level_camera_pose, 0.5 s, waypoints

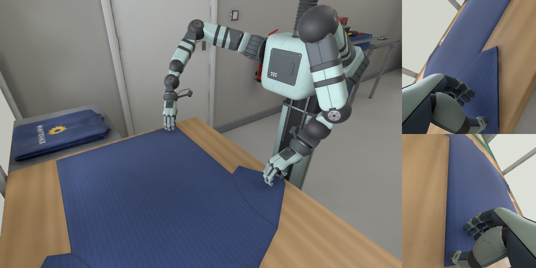R -126 498 881, 1 100 -1, -8 -1 -100, 38, tips 13 14 104, 18 65 106, 3 65 105, -10 65 102. L 241 494 535, -2 100 -1, 95 2 32, 38, tips 13 -14 104, 18 -64 106, 4 -64 105, -10 -65 102. Base. Camera 517, 0 52 85, 100 0 0
R468625470501600499492499400038t500500500i500500500m500500500r500500500 L560624384498600499595502532038t500500500i500500500m500500500r500500500 B500500500

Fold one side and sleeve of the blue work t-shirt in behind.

R468627470501600498492498400038t500499500 L560626384498600499595502532038
